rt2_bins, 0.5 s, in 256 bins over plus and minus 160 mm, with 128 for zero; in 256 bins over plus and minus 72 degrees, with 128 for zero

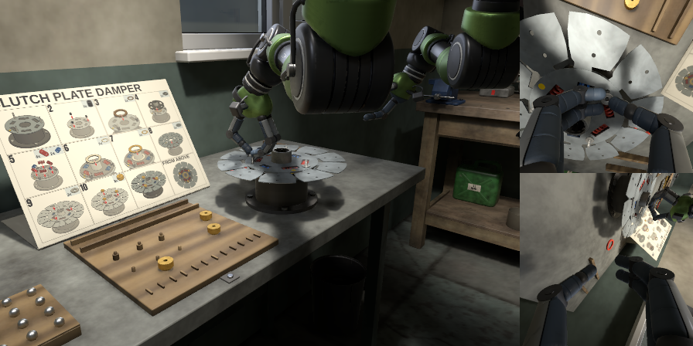R 431 -447 158, 50 70 -52, -2 61 79, 26, tips 0 -23 146, 12 21 147, -12 21 147. L 496 -56 104, 0 0 -100, 98 21 0, 4, tips 0 11 130, 12 -9 131, -12 -10 131. Base. Camera -85 558 347, 64 -70 -32, -74 -67 -1

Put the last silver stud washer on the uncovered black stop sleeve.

0 128 128 128 128 128 128 203 128 128 128 128 128 128 128 128 128 128 128 119 128 128 128 255 128 128 128 128 128 128 128 128 128 128 128 128
